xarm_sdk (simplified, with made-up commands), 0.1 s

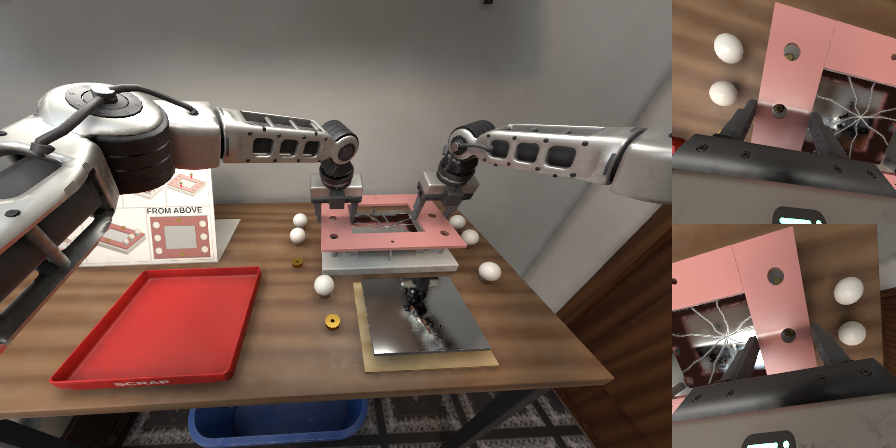R 636 -187 861, 29 5 -96, 15 -99 0, 72. L 599 57 861, 30 4 -95, 14 -99 0, 73. Base. Head 6 36. Camera 128 9 1175, 81 8 -58, 10 -100 0
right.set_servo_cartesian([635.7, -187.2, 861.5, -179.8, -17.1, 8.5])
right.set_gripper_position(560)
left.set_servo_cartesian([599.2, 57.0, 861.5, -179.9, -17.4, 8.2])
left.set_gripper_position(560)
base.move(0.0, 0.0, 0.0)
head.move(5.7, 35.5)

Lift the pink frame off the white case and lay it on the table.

right.set_servo_cartesian([613.6, -187.5, 861.5, -179.7, -17.2, 8.4])
right.set_gripper_position(488)
left.set_servo_cartesian([577.1, 56.9, 862.5, -180.0, -17.4, 8.2])
left.set_gripper_position(489)
